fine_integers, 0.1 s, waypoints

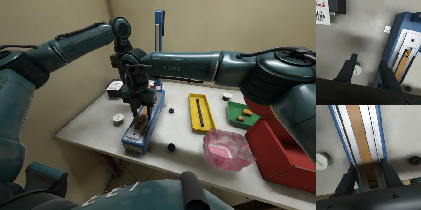R 383 155 98, 0 -1 -100, -1 -100 1, 49. L 514 261 162, 0 0 -100, -2 -100 0, 46. Base. Head 14 40. Camera 112 21 403, 74 19 -65, 25 -97 0
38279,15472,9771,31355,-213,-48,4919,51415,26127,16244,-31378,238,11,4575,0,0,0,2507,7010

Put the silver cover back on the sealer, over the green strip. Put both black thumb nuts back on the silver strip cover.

38278,15470,9157,31363,-216,-25,3988,51361,26142,16221,-31455,415,98,4575,1,58,0,2512,6981
